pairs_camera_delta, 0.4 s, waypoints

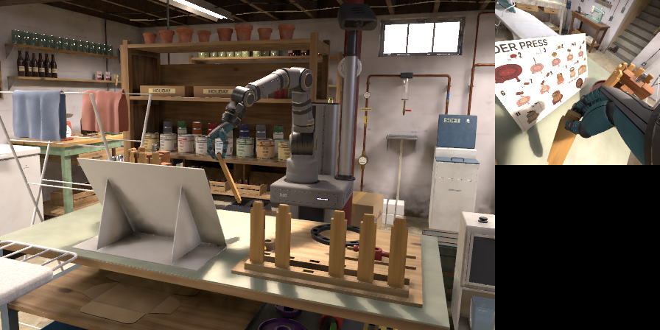R -91 -29 1362, 16 96 -23, -98 18 10, 8, tips 13 28 105, 20 48 105, 5 47 105. Base. Camera 461, 1 -99 -17

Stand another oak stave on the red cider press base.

position x=-82 y=-38 z=+121 rotation rx=+1.1 ry=+34.5 rz=+5.8 grip=-8 thumb thumb_x=+0 thumb_y=+14 thumb_z=-5 index index_x=-1 index_y=-5 index_z=-2 middle middle_x=+0 middle_y=-6 middle_z=-3 | base forward=+0 left=+0 turn_left=+0.0
